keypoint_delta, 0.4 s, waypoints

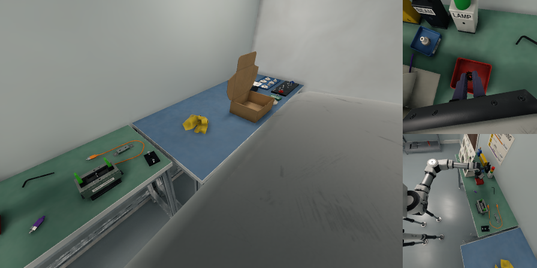R -683 467 156, -44 89 14, 31 0 95, 13. Base. Camera 540, 0 64 77, 100 0 0

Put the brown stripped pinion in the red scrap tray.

R499506501505501510498501487 B500500500
